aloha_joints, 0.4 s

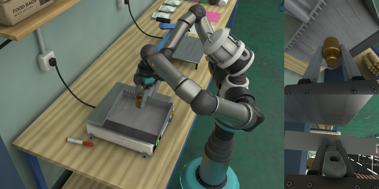R joints -19 143 21 129 57 13 64, 401 -23 207, 44 76 -48, -87 50 0, 22. L joints 125 19 -95 72 109 -103 74, 456 63 257, 17 7 -98, -35 94 1, 39. Torso joints 152. Camera 558 938 1042, -10 -76 -65, -99 12 1
[2.178, 0.325, -1.658, 1.256, 1.911, -1.804, 1.288, 0.49, -0.334, 2.487, 0.360, 2.250, 1.000, 0.226, 1.114, 0.27, 0.152]

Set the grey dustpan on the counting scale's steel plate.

[2.129, 0.363, -1.671, 1.389, 1.894, -1.733, 1.374, 0.01, -0.338, 2.471, 0.367, 2.255, 1.000, 0.217, 1.105, 0.00, 0.152]
